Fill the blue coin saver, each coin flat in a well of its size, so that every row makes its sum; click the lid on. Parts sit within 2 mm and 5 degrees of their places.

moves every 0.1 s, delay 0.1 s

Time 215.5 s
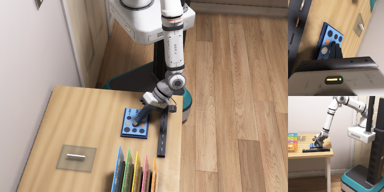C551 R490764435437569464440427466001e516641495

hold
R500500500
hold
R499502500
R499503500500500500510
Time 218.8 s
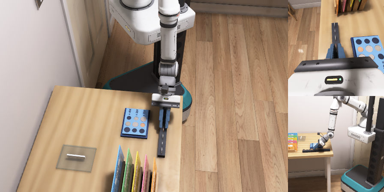C551 R518765428492565425400500510012e515638496

hold
hold
R500500500500500500488
hold
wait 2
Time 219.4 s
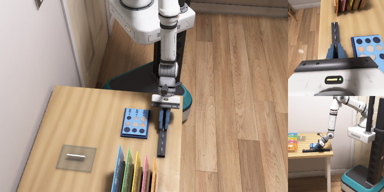C551 R518766428492565425401500510007e515639496

hold
hold
R499495500501499501500
R499487500502499503500
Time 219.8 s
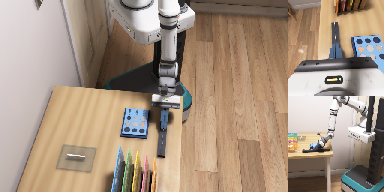C551 R518766428492565425400500510000e515639496

R495483500505498507500
R490486501509497511500
R486492500511496514500
R484497500512495516500
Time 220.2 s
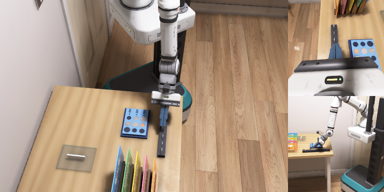C551 R516760428488569429401491507000e514633498

R483500500513495516500
R482500500513495516500
R482500500513495516500
R482500501513495516500
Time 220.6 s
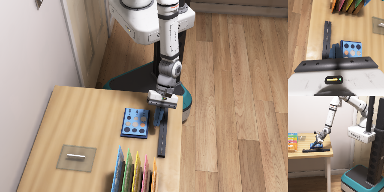C551 R509760428476577440405469497000e513631499

R482501501513495516500
R482501500512495517500
R482501501512495517500
R482501501513496517500
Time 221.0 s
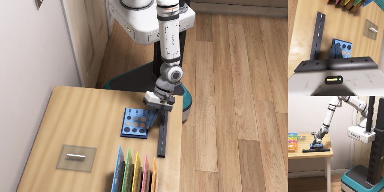C551 R501760428462579452415450485000e512633498

R481501500513496516500
R481503499513495516500
R482506499510496514500
R485511498507497510500
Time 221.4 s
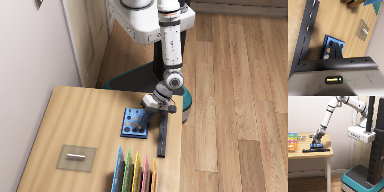C551 R494761428447576463429436470000e513637496

R489511497504498505500
R494507498
hold
hold
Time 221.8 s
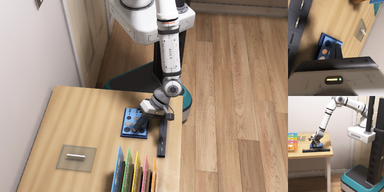C551 R489764427441574467436433463000e512643493

hold
R499501500
R499503500500500501510
R499503500500500501507
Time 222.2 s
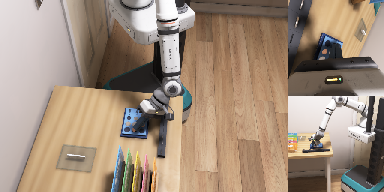C551 R489765427441574467436432463000e512643493

hold
hold
hold
hold
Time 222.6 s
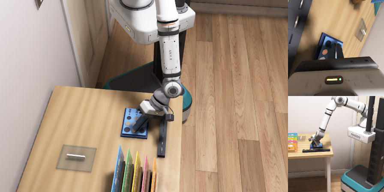C551 R489765427441573467437432463005e513644492

hold
R503500501
R506499503499501499507
R511493505498501497500
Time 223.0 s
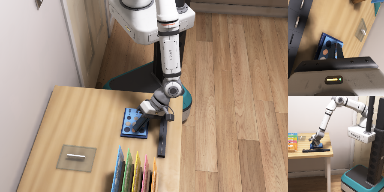C551 R490766427441573467437432463005e513644492

R513487505495502493500
R516486503492503489500
R517490500489504486500
R517494498488504485500
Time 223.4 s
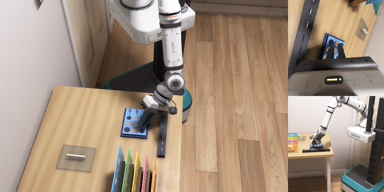C551 R495761429448577462428437471012e514638495

R517498497487505484500
R516499496487505484500
R516500495488505484500
R516499495488504484500
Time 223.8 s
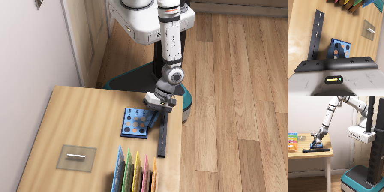C551 R502760427462579451415450486012e513633498

R516499495487504484500
R516499496487505484500
R516499495487505483500
R516499495487505483500
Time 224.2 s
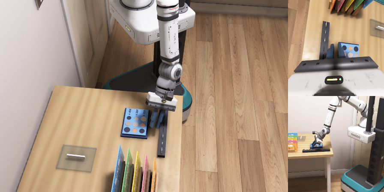C551 R508760425476576439405469498012e513632498

R515501495487505484500
R515505493487504484500
R515509491488504485500
R510514491492503489500
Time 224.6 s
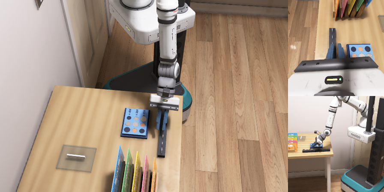C551 R515761423489568427401491507012e513634497

R505514491495502494500
R501510495
hold
hold
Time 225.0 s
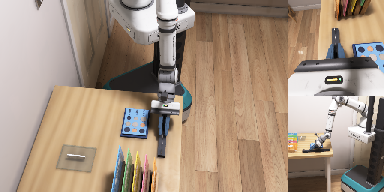C551 R517766420492564424401500510012e514641494

hold
hold
R500500500500500500497
R500499500
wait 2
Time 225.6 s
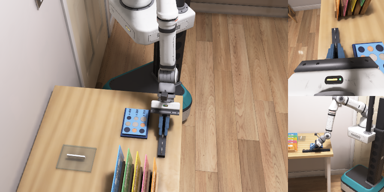C551 R517766420492564424401500510008e514641494

R500500501500500500493
hold
R500499500
R499493500501500502500
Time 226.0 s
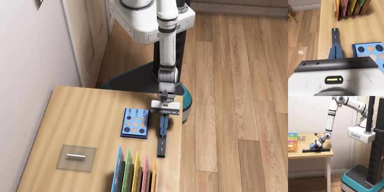C551 R517765420492564424401500510001e514641494

R498486500503499504500
R495484502506498508500
R492488503509497512500
R491494504511496514500
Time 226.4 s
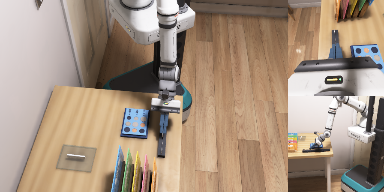C551 R516761420489567426401494509001e513637496

R491497504511496515500
R490499505511496515500
R490500505511497515500
R489500505511497515500
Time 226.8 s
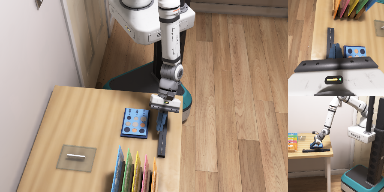C551 R512760422478574436404473501001e514634498

R489500505511496515500
R489501505512496516500
R489501504512496516500
R489501505511496515500
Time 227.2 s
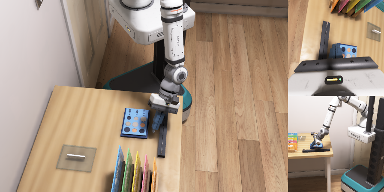C551 R507760424465577446412454492001e515634498

R488500505511496515500
R488500505511497515500
R489501505511497515500
R488504505511496515500
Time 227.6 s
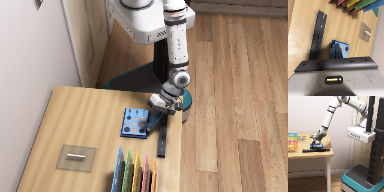C551 R503760426452576456423439479001e517637497

R487505504511496515500
R487509501508498511500
R490511499505499507500
R493508499
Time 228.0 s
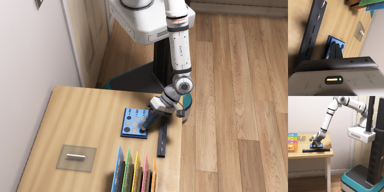C551 R498762427439571464437430467001e519643495

hold
hold
hold
hold
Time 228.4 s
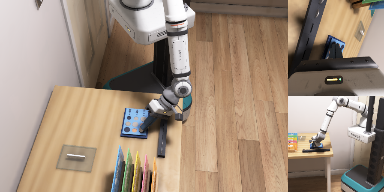C551 R496764427438570465439429466001e519645493

R500502499
R499503499500500500510
R499503499500500500507
hold
hold
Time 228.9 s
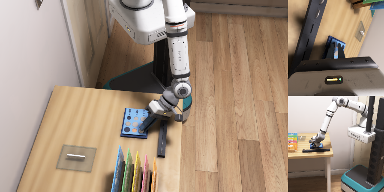C551 R496765427438570465439428466011e518646493

hold
hold
hold
R502500501
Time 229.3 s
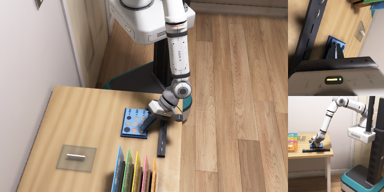C551 R496765427438570465439428466006e518646493

R505499503500500500506
R509495505499500498500
R511489505496501495500
R512487501493502491500
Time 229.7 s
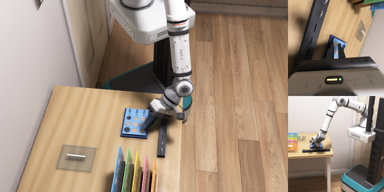C551 R499764428439571464438429466012e519645494

R513488497491503487500
R512493494489503485500
R511496492489504485500
R509498491489504485500
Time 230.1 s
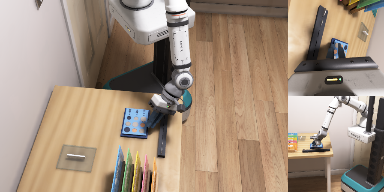C551 R503760427450575457425437478012e518638497

R509499489488503485500
R509500490488503485500
R510499491489503484500
R510499491489504484500
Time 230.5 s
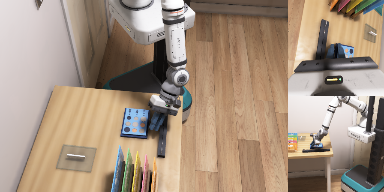C551 R507760423464576447413452490012e516635497

R509499491489504485500
R509500490489504485500
R509500490489504485500
R509500490488504485500
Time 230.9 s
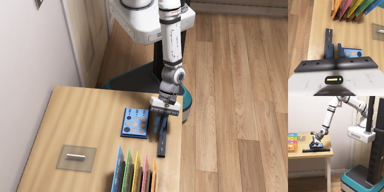C551 R511760419477574437404471501012e514635497

R509501489488504485500
R509505488488503485500
R508509487490503486500
R505513488493502490500
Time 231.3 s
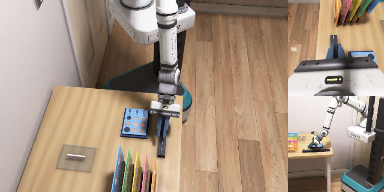C551 R515761414488566426401492508012e512637495

R503513490496501494500
R500509496
R500503499
hold
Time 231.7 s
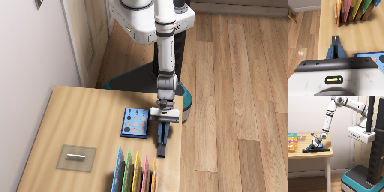C551 R516765411492564423400500510012e512644492

hold
hold
R500500500500500500497
R501500500
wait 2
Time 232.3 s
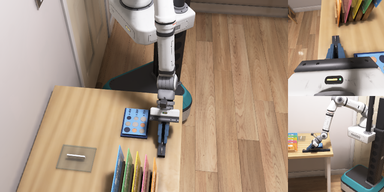C551 R516765411492564423400500510008e512644492

hold
hold
R500500500500500500493
hold
hold
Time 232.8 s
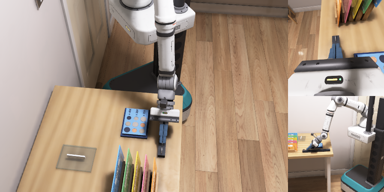C551 R516765411492564423400500510001e512644492

hold
R500495500500500501500
R500488500501499502500
R496484504504499505500
R490486510508497509500
